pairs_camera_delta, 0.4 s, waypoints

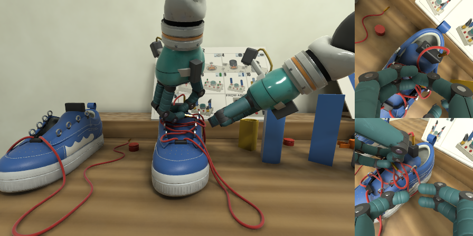R 81 7 327, -64 45 63, 63 -17 76, 12, tips 0 -15 129, 12 14 130, -12 14 131. L 4 -8 334, -2 70 71, 81 -41 42, 0, tips 0 6 130, 12 -3 130, -12 -4 131. Base. Head 0 10. Camera 157, 0 -98 -17

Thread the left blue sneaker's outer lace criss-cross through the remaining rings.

R: position x=-7 y=-7 z=-2 rotation rx=-1.4 ry=+1.1 rz=-3.2 grip=+1 thumb thumb_x=+0 thumb_y=+1 thumb_z=+0 index index_x=+0 index_y=+0 index_z=+0 middle middle_x=+0 middle_y=+0 middle_z=+0 | L: position x=-9 y=-3 z=-3 rotation rx=-3.8 ry=+0.3 rz=-1.5 thumb thumb_x=+0 thumb_y=-3 thumb_z=-2 index index_x=+0 index_y=+2 index_z=-1 middle middle_x=+0 middle_y=+3 middle_z=-2 | base forward=+0 left=+0 turn_left=+0.0 | head pan=+0.1 tilt=+0.0
